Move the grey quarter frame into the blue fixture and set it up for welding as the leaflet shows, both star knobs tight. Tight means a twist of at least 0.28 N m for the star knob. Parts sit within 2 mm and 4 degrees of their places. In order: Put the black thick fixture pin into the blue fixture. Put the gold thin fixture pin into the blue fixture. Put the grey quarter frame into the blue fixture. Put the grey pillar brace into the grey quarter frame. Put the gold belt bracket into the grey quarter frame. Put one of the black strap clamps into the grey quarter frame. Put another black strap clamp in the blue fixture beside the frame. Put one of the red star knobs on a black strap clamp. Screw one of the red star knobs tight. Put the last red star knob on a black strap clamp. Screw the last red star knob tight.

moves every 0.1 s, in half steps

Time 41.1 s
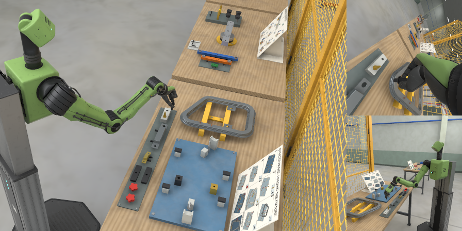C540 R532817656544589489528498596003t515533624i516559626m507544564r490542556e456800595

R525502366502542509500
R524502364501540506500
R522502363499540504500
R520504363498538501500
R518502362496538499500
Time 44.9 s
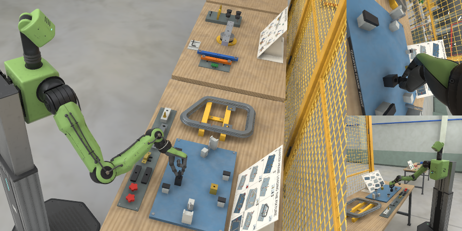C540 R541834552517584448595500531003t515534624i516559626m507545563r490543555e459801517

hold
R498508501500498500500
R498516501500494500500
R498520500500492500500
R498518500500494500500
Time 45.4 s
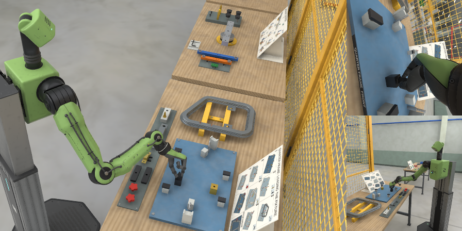C540 R541837552519584449594500535003t515534624i516559626m507545563r490543555e458802516

R498512501
R500504502500498500500
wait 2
Rt502509498i502490497
Rt501503499i501497499
Rt500499500i500501500
Rt500498500i500502500
Rt500497500i499503500
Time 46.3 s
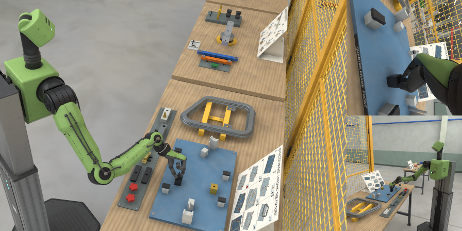C540 R541838552520584449593500536006t514532624i516560626m507545563r490543555e457802516

Rt500496500i499504500
Rt500493500i499510500m500499505r500498505
Rt501495500i500508500m500499504r500499505
Ri500504500m500499508r500499505
Rm500500504r500499506
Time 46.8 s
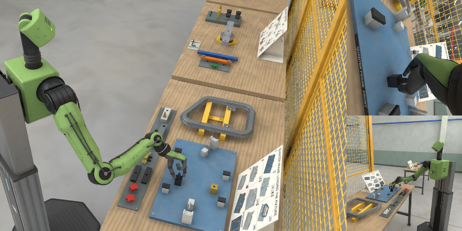C540 R541839552519584449593500536017t515525624i515570626m507544568r490542560e457802516

Rm499500506
Rm499499503r500499504
R500496500m500500502
R500486500498502500500m500500502
R500472502498504500500
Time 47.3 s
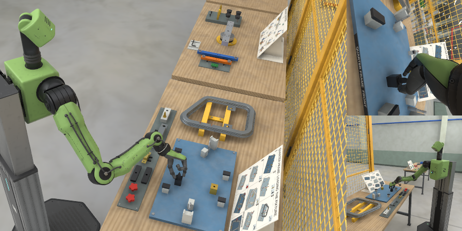C540 R541837552519584449593500536017t515525624i515570626m506543573r490540566e458802516

R500466502499504498500
R500468500499504498500
R500478500
R500492500500502500500
hold
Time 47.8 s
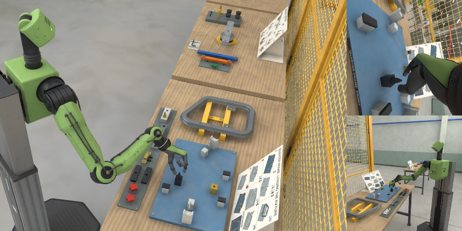C540 R541831553519583447594499533017t515524624i515570626m506543574r490540566e460800516

R500500500
hold
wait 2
R499480504498500500500
R498460516
R494460552501490502500
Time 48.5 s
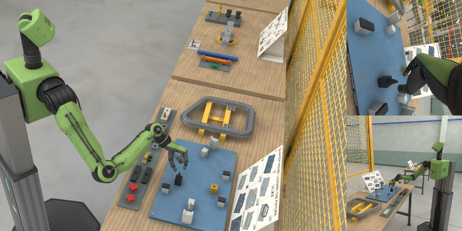C540 R541826555519583447594500533017t515524624i515570626m506543574r490540566e461800517

R490474588505478505500
R486486614506468508500
R483494625506464508500
R482498629509462506500
R484500630507462504500
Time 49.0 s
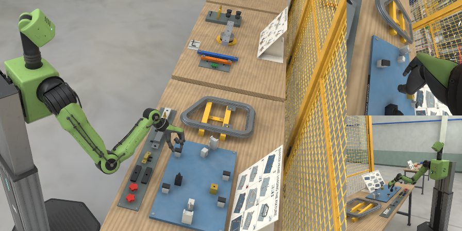C540 R537823586528587459580502560017t515524624i515570626m506543574r490540566e460809539

R482500629508460502500
R482498631506462501500
R480500631506462501500
R478500630504462501500
R476500630502460499500
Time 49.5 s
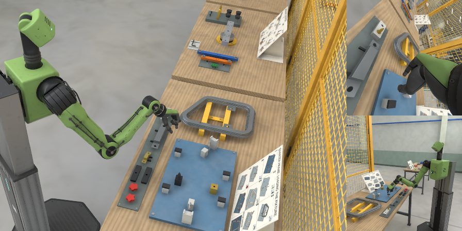C540 R533823621539589475554500584017t515524624i515570626m506543574r490540566e456812565

R476498630501460496500
R474498629499460494500
R472498629500460492500
R468498628498460489500
R467504624498460489500
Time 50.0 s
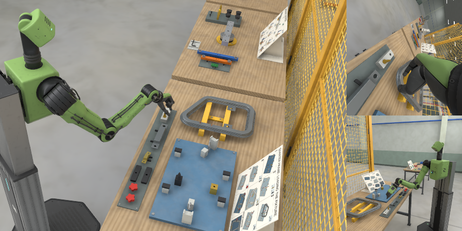C540 R527823655551585491519499598017t515524624i515570626m506543574r490540566e450807588

R467524607498466489500
R469546587498474491500
R480554551499484494500
R489550522
R495534503
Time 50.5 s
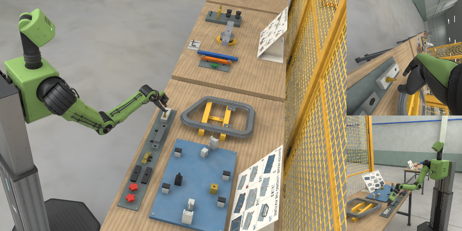C540 R522834671557582498503500600017t515524624i515570626m506543574r490540566e446805597

hold
hold
hold
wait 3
R500514502
R500526502
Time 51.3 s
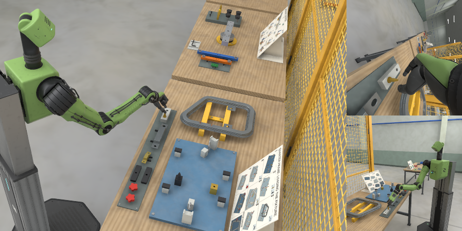C540 R522835670557582498503500600017t515524624i515570626m506543574r490540566e446805597

R500534500
R500534500
R498532500500500500500
R498526500
R498518500
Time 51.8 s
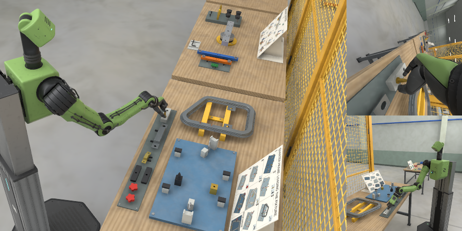C540 R522843671557582498503500600017t515524624i515570626m506543574r490540566e445806596

R500506500
hold
R500500500
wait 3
Rt500505500i500494500
hold
Ri500493500
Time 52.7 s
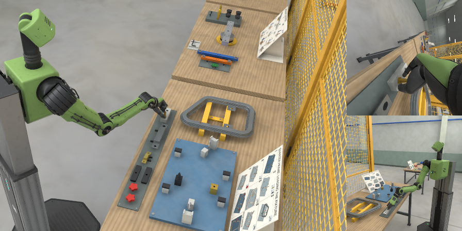C540 R522845671557582498504500600011t515528624i515566626m506543574r490540566e445806596

Rt500504500i501493500
Rt500504500i501493500
Rt500504500i501493500
Rt500504500i501493500
Rt500504500i500498499
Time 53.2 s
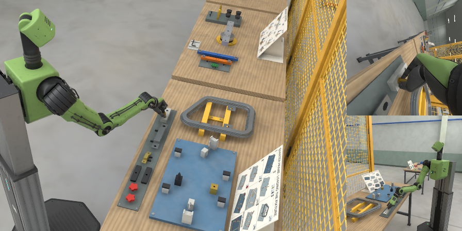C540 R522845671557582498504500600002t515533624i516558627m506543574r490540566e445806596

Rt500502499i501494498
Rt500506498i501490496m500500498r500500499
R500500498500500500500t501512496i502487495m500500497r500500497
Rt501515495i502487494m500500497
R501494496i502488495m500500497r500500497
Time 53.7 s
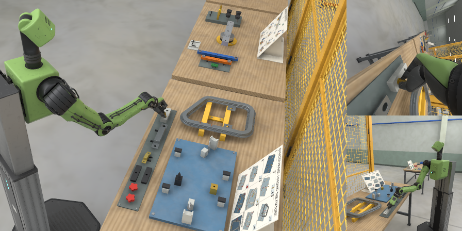C540 R522844671557582498503500600001t515533624i516554626m506543572r490540563e445806596

R501478496m500500497r500500497
R502456500t501511497i502488496m500500497
R503438503500498500500i502487495m500500497r500500497
R504424501m500500497
R502414499m500500497r500501497
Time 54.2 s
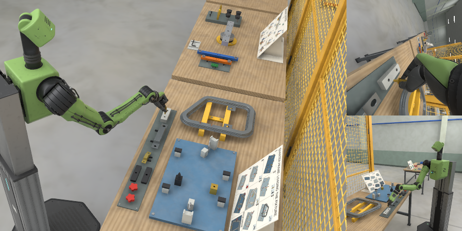C540 R522832671557582498503500600001t515533624i516555626m506543567r490540559e446804597

R508414481501504502500
R520428451501512502500i502489496m500500497r500501498
R533450421500520502500t502513496i502488496m500501498r500501499
R543478397499528504500t502514495i502487495m500501498
R547496386499532504500t502514496m500501499r500501499
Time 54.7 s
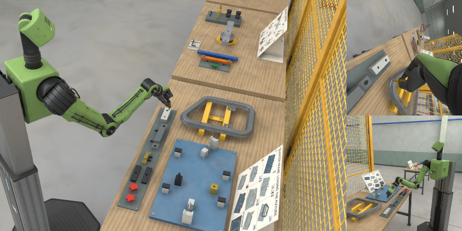C540 R528817656555583492516499599001t515534624i516555626m506544563r490542557e451805592

R546502381500534502500r499501499
R543500385500532500500t501511497i502489496
R540500388499530498500t502510497i502490496
R534498405499524498500t502509497i502491497
R525496430499518498500t502506498i501494498m500500501r500500501
